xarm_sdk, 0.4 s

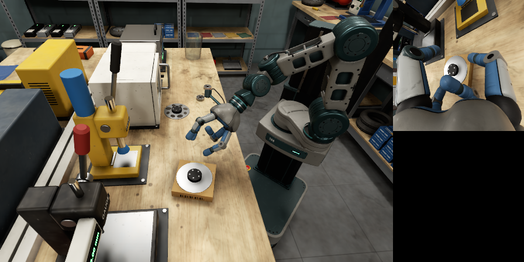R 517 -146 109, 77 -22 -60, -56 22 -80, 21, tips 0 -64 158, 41 0 159, 0 -24 99, -41 0 160. Camera 925 160 631, -57 -46 -68, -65 76 3
arm.set_servo_cartesian([517.2, -146.0, 109.1, -126.6, 2.7, -107.7])
arm.set_gripper_position(113)
arm.move_thumb(0.0, -64.0, 157.6)
arm.move_index(41.0, 0.0, 159.5)
arm.move_middle(0.0, -23.8, 98.5)
arm.move_ring(-40.7, 0.0, 159.8)

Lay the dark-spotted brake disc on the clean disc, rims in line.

arm.set_servo_cartesian([445.1, -217.8, 111.9, -129.1, 1.9, -117.5])
arm.move_thumb(0.0, -63.8, 157.6)
arm.move_index(41.0, 0.0, 157.5)
arm.move_middle(0.0, -23.8, 98.2)
arm.move_ring(-41.3, 0.0, 158.3)
